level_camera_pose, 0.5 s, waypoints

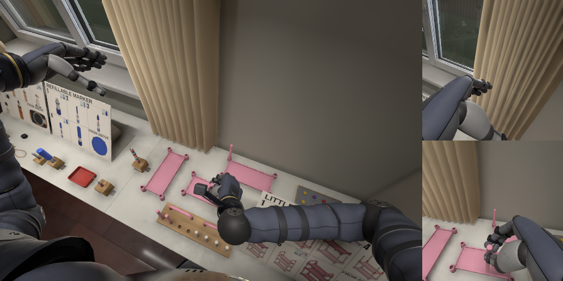R 6 588 248, -46 84 30, 54 -1 84, 4, tips 15 37 124, 24 56 126, 6 56 125, -10 43 56, -22 41 51. L -261 266 394, 72 64 27, 26 11 -96, 96, tips 15 12 123, 21 -106 124, 4 -106 125, -13 -107 122, -28 -104 102. Base. Camera 847, 0 80 60, 100 0 0
R501647312454584530554499584004t500500500i500500500m500500500r500500500l500500500 L435566348572564527526511404096t500500500i500500500m500500500r500500500l500500500 B500500500

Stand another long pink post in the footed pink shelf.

R537646332481585549592498539000t502512496i499493498m500493497l501499501
